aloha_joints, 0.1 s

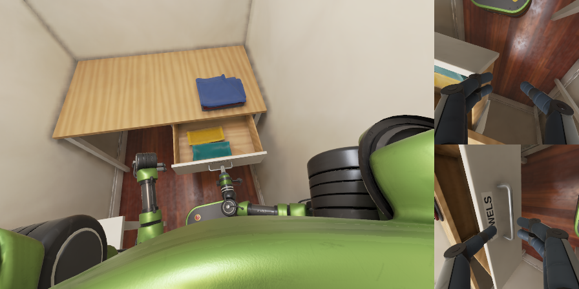R joints -70 -31 98 -89 -71 -69, 331 -93 784, 67 -3 -74, -74 3 -67, 34, tips 0 -26 145, 12 25 147, -12 25 147. L joints 1 -15 112 -29 -91 -82, 403 252 813, 20 -18 -96, -10 97 -20, 46, tips 0 32 145, 12 -31 147, -12 -31 146. Torso joints 667. Base. Head -12 64. Camera 92 -13 1652, 43 -9 -90, -21 -98 0
[0.009, -0.256, 1.954, -0.509, -1.592, -1.434, 0.37, 0.000, 0.032, 0.145, 0.012, -0.031, 0.147, -0.012, -0.031, 0.146, -1.228, -0.533, 1.716, -1.552, -1.242, -1.206, 0.27, 0.000, -0.026, 0.145, 0.012, 0.025, 0.147, -0.012, 0.025, 0.147, 0.667, 0.000, 0.000, 0.000, -0.211, 1.116]

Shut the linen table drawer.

[0.009, -0.256, 1.954, -0.509, -1.592, -1.434, 0.37, 0.000, 0.032, 0.145, 0.012, -0.032, 0.147, -0.012, -0.032, 0.146, -1.215, -0.518, 1.661, -1.571, -1.229, -1.163, 0.21, 0.000, -0.021, 0.144, 0.012, 0.021, 0.145, -0.012, 0.021, 0.145, 0.667, 0.000, 0.000, 0.000, -0.210, 1.116]
